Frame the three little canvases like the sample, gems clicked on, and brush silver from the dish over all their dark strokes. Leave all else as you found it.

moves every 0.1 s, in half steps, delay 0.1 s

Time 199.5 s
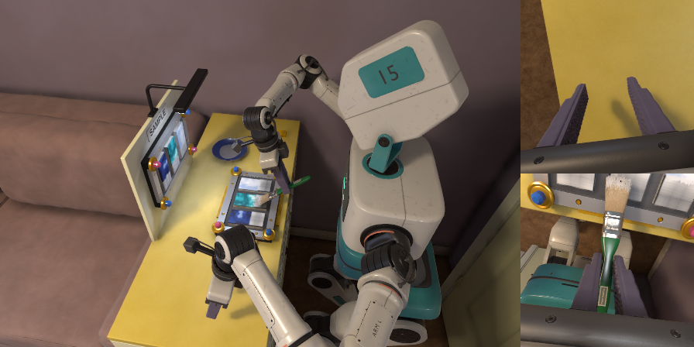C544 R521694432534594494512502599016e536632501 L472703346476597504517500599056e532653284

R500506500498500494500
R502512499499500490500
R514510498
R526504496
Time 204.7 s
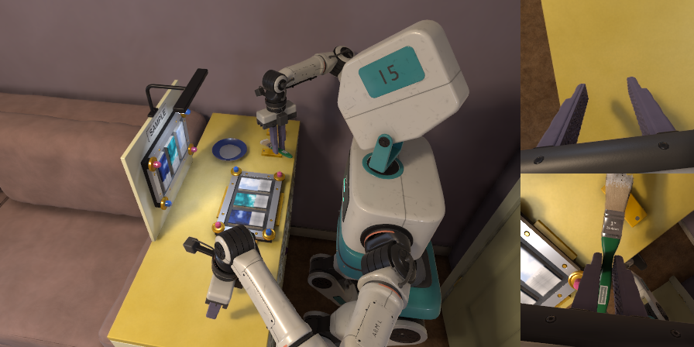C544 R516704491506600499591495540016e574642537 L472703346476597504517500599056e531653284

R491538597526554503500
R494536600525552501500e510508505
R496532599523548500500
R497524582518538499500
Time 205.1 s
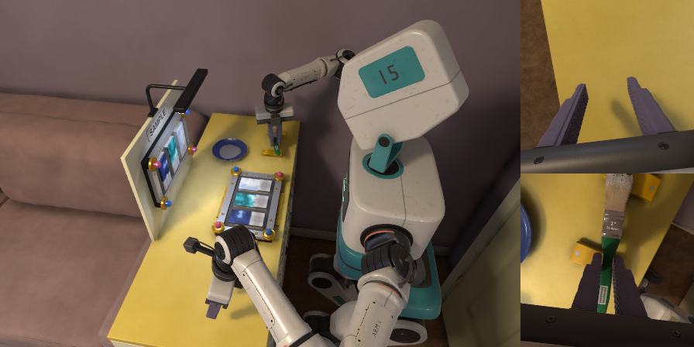C544 R515712513507599515600493500016e577645539 L472703346476597504517500599056e531653284

R499520561513526496500
R501520533508514498500
R501522510
R500514500
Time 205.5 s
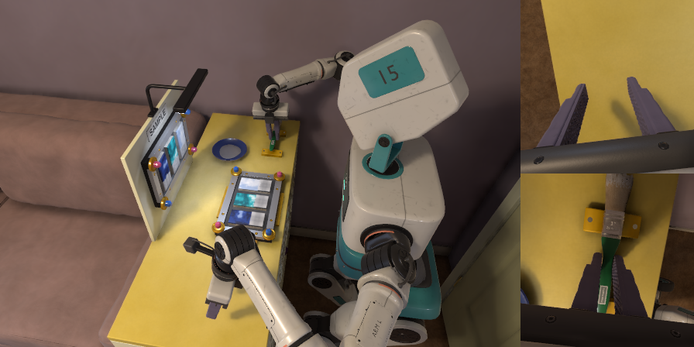C544 R515717525512597521598492481016e576647540 L472703346476597504517500599056e531653284

R499504498
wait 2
R499504498500500500540
R499504498500500500540
R499504498500500500540
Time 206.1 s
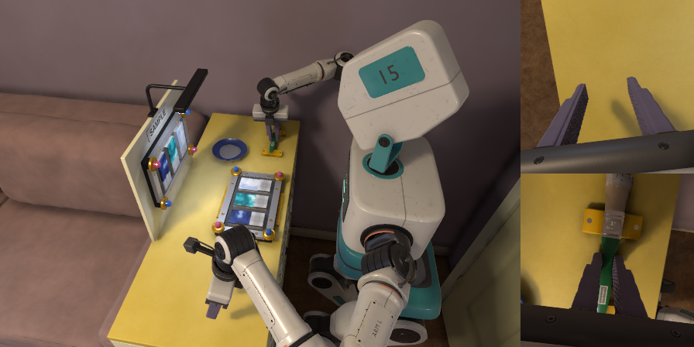C544 R515718525511597522598493481016e576647540 L472703346476597504517500599056e531653284

R499502498499498498540
R499502498498498499540
R500502500498500501533
hold
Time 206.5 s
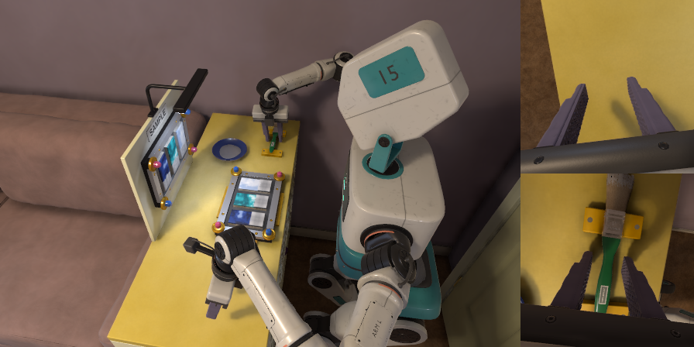C544 R515718524512597521598492482052e576647539 L472703346476597504517500599056e531653284

hold
hold
hold
R499486498
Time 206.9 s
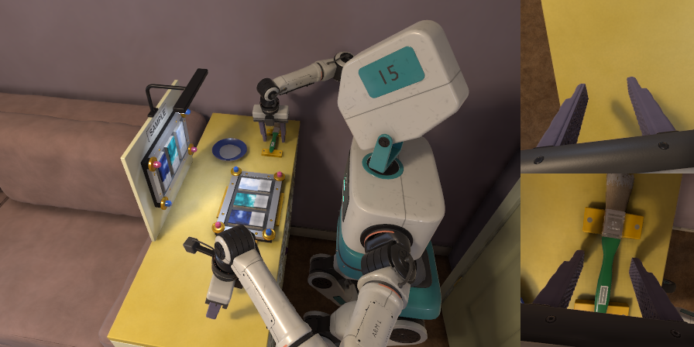C544 R515718524512597521598492482064e576648540 L472703346476597504517500599056e531653284

R500464492
R497444484e495472489
R493436475
R491438469
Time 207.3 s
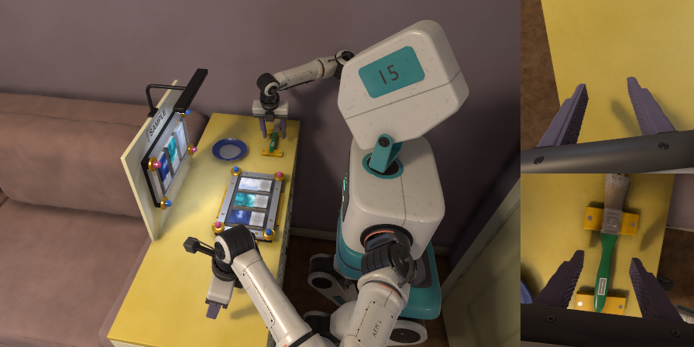C544 R514709522511597521598492482064e575643538 L472703346476597504517500599056e531653284

R488448468
R490466474
R497486488
R499498498
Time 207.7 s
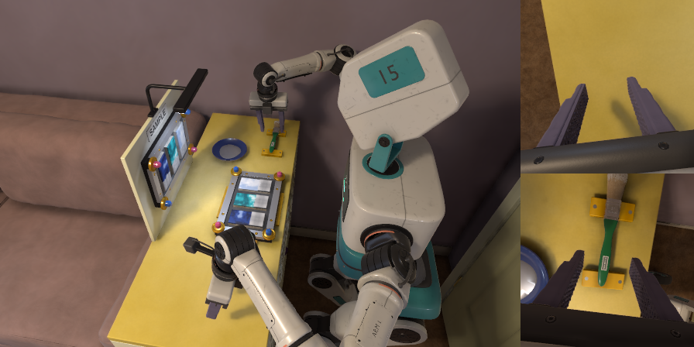C544 R512700516512597521598492482064e572638535 L472703346476597504517500599056e531653284

hold
hold
hold
hold
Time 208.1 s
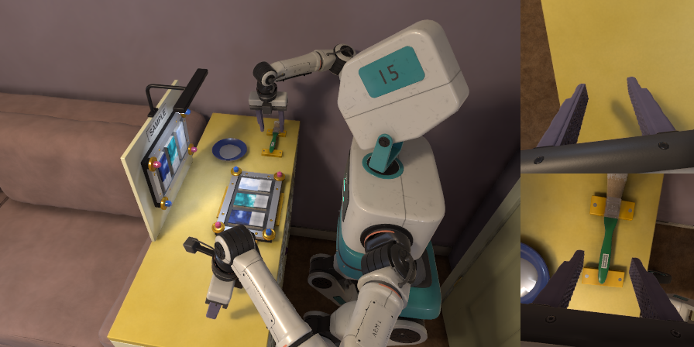C544 R512700516512597521598492482064e572638535 L472703346476597504517500599056e531653284

hold
hold
hold
hold
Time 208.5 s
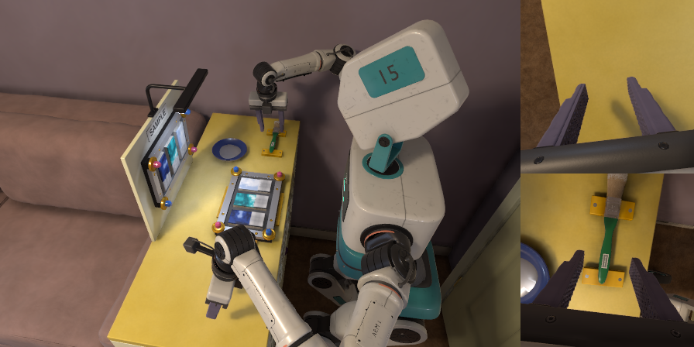C544 R512700516512597521598492482064e572638535 L472703346476597504517500599056e531653284

hold
hold
hold
hold
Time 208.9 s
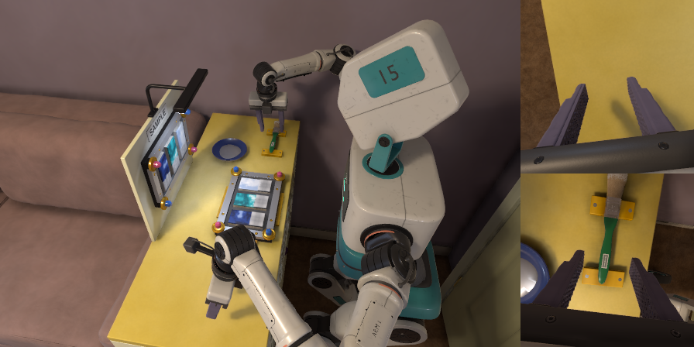C544 R512700516512597521598492482064e572638535 L472703346476597504517500599056e531653284

done
